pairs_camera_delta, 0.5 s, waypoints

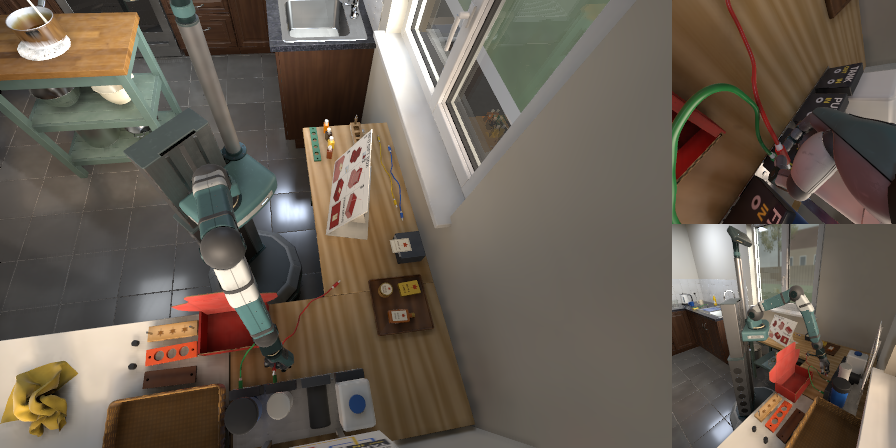R -218 511 1072, -49 73 48, 86 33 38, 2, tips 19 34 106, 18 58 108, 6 45 63. Base. Camera 2037, 6 -44 -89

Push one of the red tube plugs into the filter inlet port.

position x=-80 y=+32 z=+16 rotation rx=+0.8 ry=-17.0 rz=-8.4 grip=-2 thumb thumb_x=+1 thumb_y=+10 thumb_z=-5 index index_x=+2 index_y=-11 index_z=-7 middle middle_x=+0 middle_y=+0 middle_z=+0 | base forward=+0 left=+0 turn_left=+0.0
